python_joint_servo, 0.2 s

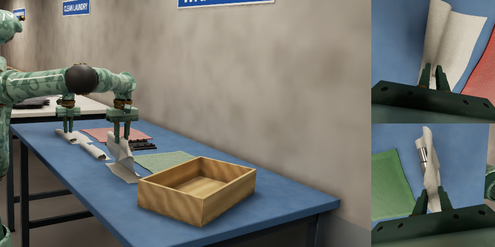R joints 120 54 -112 103 -110 98 -74, 505 -292 129, 0 0 -100, -100 0 0, 25. L joints 78 59 -73 107 113 -109 -9, 484 304 38, 1 0 -100, 100 -1 1, 14. Torso joints 259. Base. Camera -99 -1630 496, 54 82 -20, 84 -54 6
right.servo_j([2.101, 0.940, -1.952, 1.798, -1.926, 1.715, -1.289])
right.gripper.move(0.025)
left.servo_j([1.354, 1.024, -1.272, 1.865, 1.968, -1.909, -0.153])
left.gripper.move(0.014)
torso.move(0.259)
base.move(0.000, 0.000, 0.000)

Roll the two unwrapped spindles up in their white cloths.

right.servo_j([2.082, 0.972, -1.956, 1.858, -1.945, 1.692, -1.247])
right.gripper.move(0.000)
left.servo_j([1.351, 1.025, -1.272, 1.866, 1.963, -1.905, -0.155])
